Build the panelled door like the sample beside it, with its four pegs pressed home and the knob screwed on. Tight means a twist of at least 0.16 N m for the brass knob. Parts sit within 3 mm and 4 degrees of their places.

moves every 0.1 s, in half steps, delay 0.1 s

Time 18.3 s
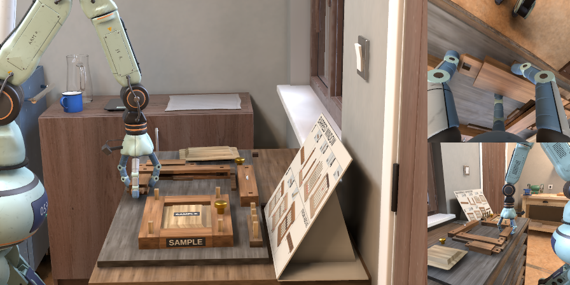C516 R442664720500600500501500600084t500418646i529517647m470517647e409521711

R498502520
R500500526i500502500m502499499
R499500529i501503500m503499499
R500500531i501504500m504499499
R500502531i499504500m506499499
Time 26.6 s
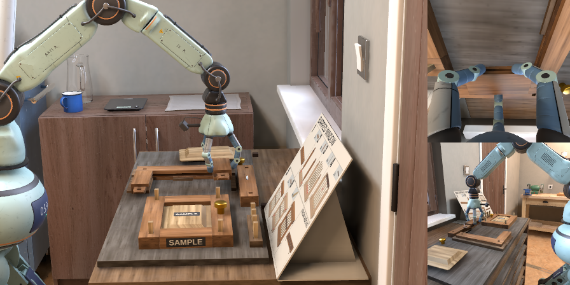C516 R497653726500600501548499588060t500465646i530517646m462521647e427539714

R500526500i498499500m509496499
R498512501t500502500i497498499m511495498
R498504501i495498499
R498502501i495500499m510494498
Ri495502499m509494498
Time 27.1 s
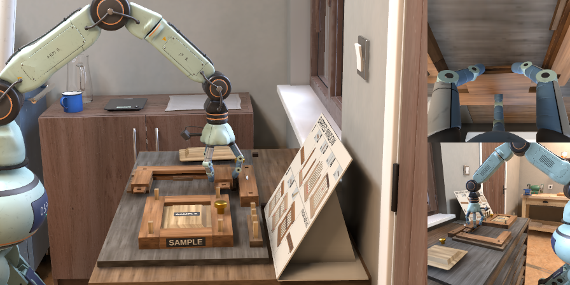C516 R498658726500600500550499587060t500464646i532515646m463521647e430542714

Rt500501500i496503500m508495499
Ri497503500m507495499
hold
hold
R499512503500502500500t500500499i498502500m507496499
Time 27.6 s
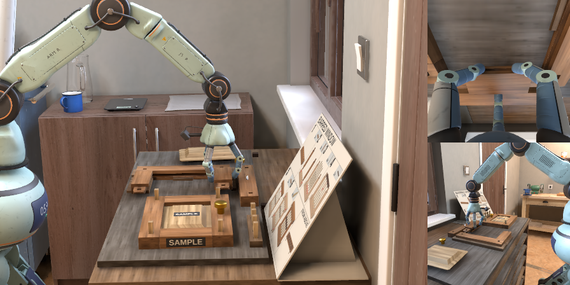C516 R497658726500600500550499587061t500463646i531517646m462521647e430542714

R496522505500506500500
R496524505
R499520506t500504500i494501499m510494498
R500514512t500508499i490498498m514491497
R500506519t500510498i487498497m516491497
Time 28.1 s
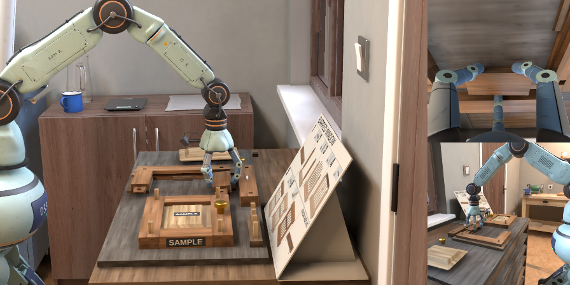C516 R497664728500600500552499585060t500464646i531515646m462520647e432545715

R502502525t500508498i489500497m515491497
R503500527t500503499i493503498m513493497
R501498528t500501500i496505500m511495498
R502498529t500499500i498506500m509496498
R502500529t500498501i499505501m508497499
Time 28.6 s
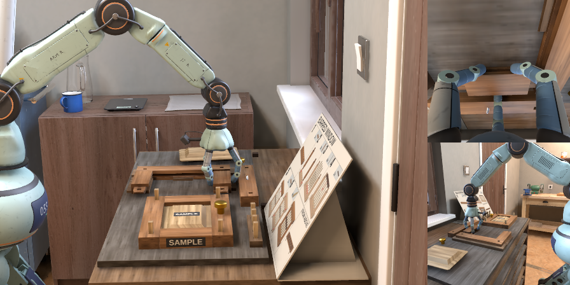C516 R497664734500600500552500585059t500465646i530515646m461520647e432546718

R501500523t500498501i500505501m507497499
R501500513t500498500
Ri499504500m506497499
hold
Rt500504499i494501498m510496498
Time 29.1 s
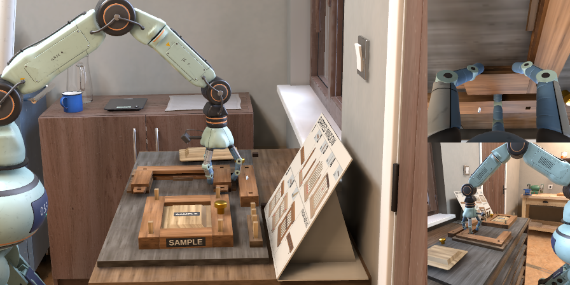C516 R497664738500600500552500585061t500463646i532516646m461519647e432546720

Rt500505499i493500498m509496498
Rt500501500i498500500m503499500
Rt500497500i502501500m499501500
Rt500495500i504502500m497502500
Rt500494500i505504500m496503500
Rt500492501i509507501m494505500
Ri506506501m494506500
Rm495506499
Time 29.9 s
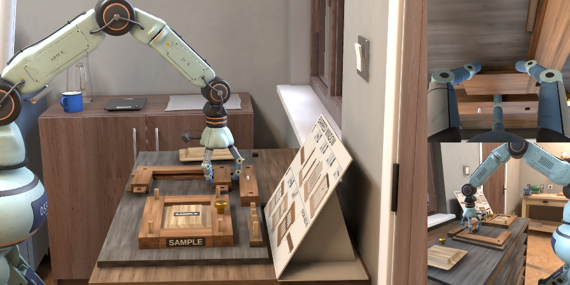C516 R497664738500600500552499585077t500455647i539521647m457523647e432546720

R500498500t500499500
R500488500m498503499
R500476500
R500464500m504498500
R500458500m505496501
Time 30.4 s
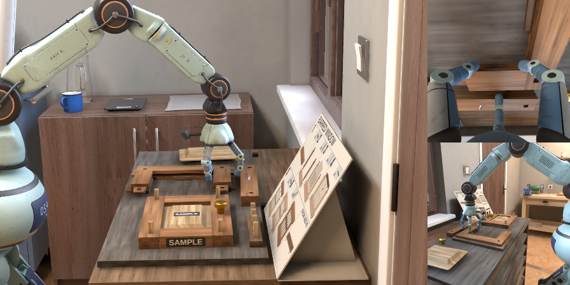C516 R497660738500600500552499585083t500453647i541523647m453528646e431545720

R500464500
R500474500m503498500
R500486500
R500492500
hold
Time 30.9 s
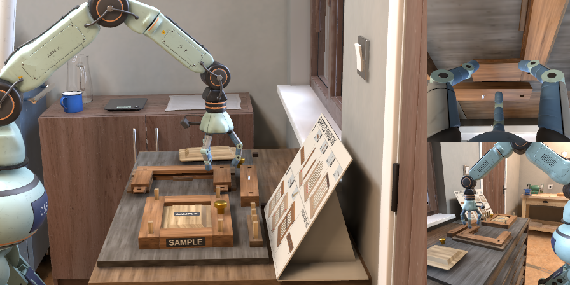C516 R497653738500600500552499585079t500453647i541523647m459524647e428541719

hold
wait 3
Rt500481500i503502500m497501500
Rt500489502
Rt500491502
Rt500494501
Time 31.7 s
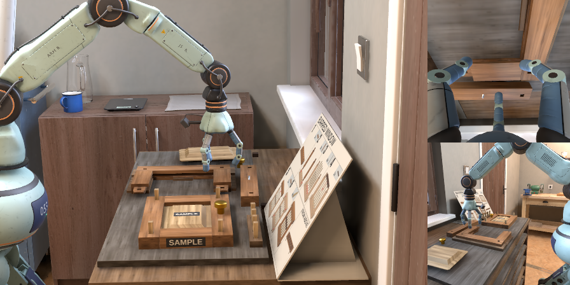C516 R497653738500600500552499585091t500440649i544525647m457525646e428541719

Rt500492500
Rt500491500
Rt500492500
Rt500492499
Rt500491499
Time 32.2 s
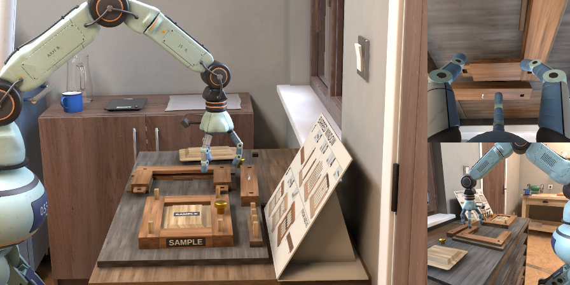C516 R497653738500600500552499585100t500427649i544525647m456525646e428541719

Rt500491498
Rt500491498
hold
R500498500t500498499
R501486497500494500500
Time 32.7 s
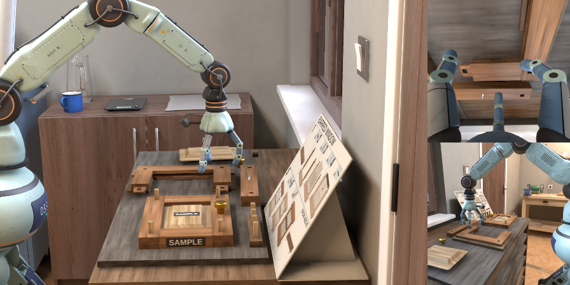C516 R497652738500600500552499585108t500415646i544525647m456525646e428541719

R503476493500484500500t500501500
R507482481500464500500t500501500
R511494472500444500500
R513510468500436500500
R511522469500440500500
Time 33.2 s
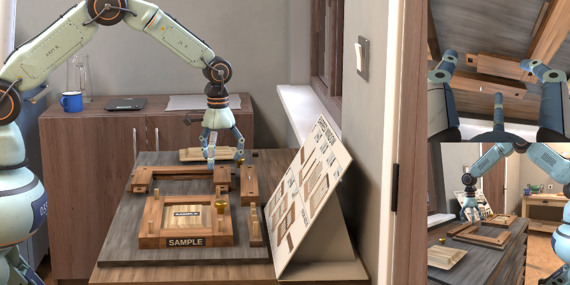C516 R499649734500600501523499597107t500417646i544525647m456525646e427539717

R507528481500462500500
R503528493500486500500
R500522500
R500512500
hold
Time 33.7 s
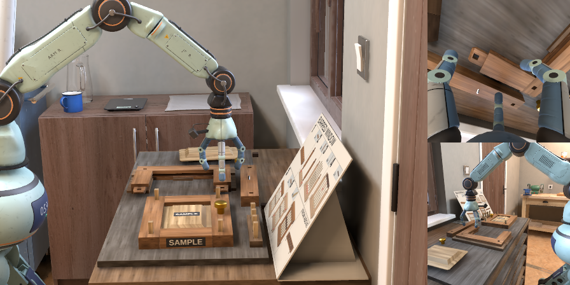C516 R500656730500600501500499600107t500417646i544525647m456525646e430543716

R500502500
hold
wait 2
R500518500
R500534500
R500542500500498500500
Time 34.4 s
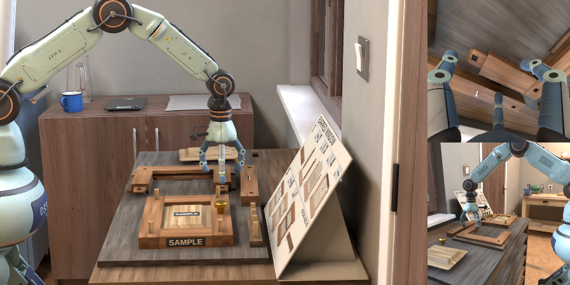C516 R500659730500600501500499600107t500417646i544525647m456525646e431544716

R500538504
R498526511
R499510517m498501500
R500502512m497501501
Rt500498500m496502501
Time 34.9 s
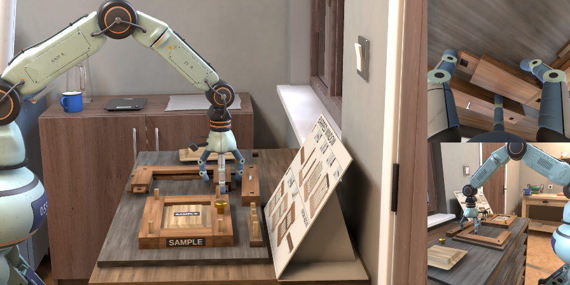C516 R500665733500600501499499600108t500415645i544525647m456525647e433548718

hold
Rt500501502
Rt500500501m500500499
Rt500499499m503499498
Rm502499499
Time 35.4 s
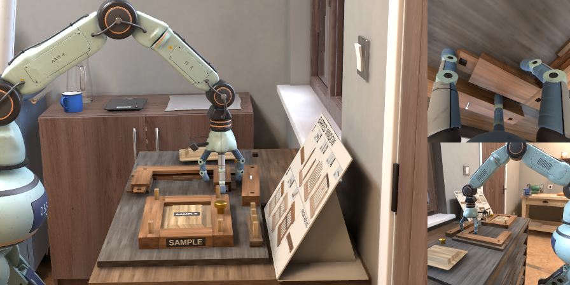C516 R500665733500600501499499600110t500413646i544525647m455526647e434548718

R500498493t500500498
R499490484t500503500
R500474486t500504502
R502460492t500504502
R501460497t500502501
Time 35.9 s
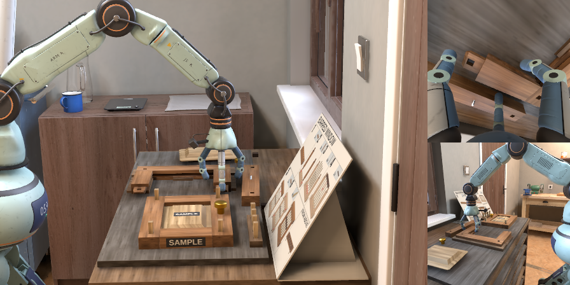C516 R500661731500600501499499600108t500416646i544525647m456525646e433547716

R499470498
R501482497
R502490499
hold
Rt500499500
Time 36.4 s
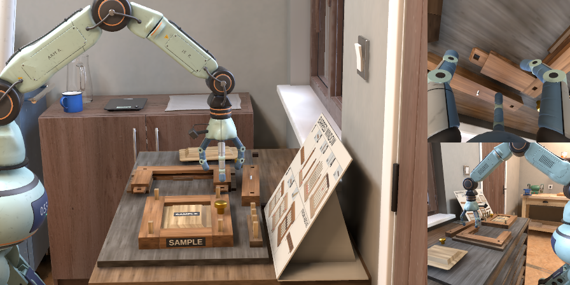C516 R500655730500600501499499600107t500417646i544525647m456525646e430543716

hold
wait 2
R500478500
R499456498500504500500
R494448494500522500500
R488454489500542500500
